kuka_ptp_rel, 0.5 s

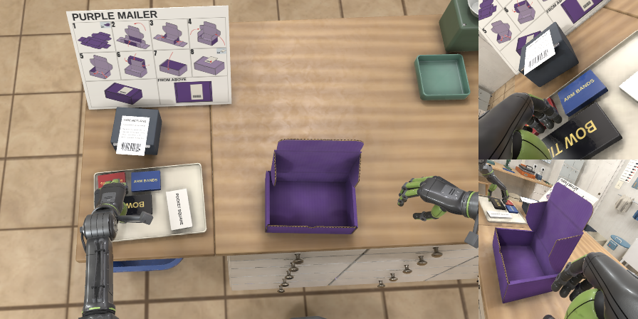R joints 42 63 -28 121 92 -63 6, 424 -173 1073, -2 35 -94, 72 65 23, 32, tips 15 24 124, 21 70 125, 4 70 125, -13 71 122, -27 73 110. L joints 54 76 -61 75 85 -43 -1, 523 544 928, 3 -1 -100, -100 -3 -3, 63, tips 15 -8 124, 21 -86 126, 4 -86 125, -12 -86 121, -27 -89 109. Torso joints 453. Base. Camera 97 266 2286, 37 -3 -93, -7 -100 0

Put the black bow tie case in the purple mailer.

R: PTP_REL {A1 0.27, A2 -0.36, A3 -0.23, A4 -0.32, A5 -0.18, A6 -0.22, A7 0.00}
R: GRIP(32.0)
L: PTP_REL {A1 -1.08, A2 -0.94, A3 -0.27, A4 -1.31, A5 0.26, A6 1.42, A7 -0.72}
L: GRIP(52.7)
L: SET_thumb({thumb_x 0.0, thumb_y -5.3, thumb_z -0.1})
L: SET_index({index_x 0.0, index_y 10.1, index_z -1.0})
L: SET_middle({middle_x 0.0, middle_y 5.2, middle_z 0.0})
L: SET_ring({ring_x 0.0, ring_y 5.1, ring_z 0.0})
L: SET_little({little_x 0.0, little_y 6.0, little_z 0.0})
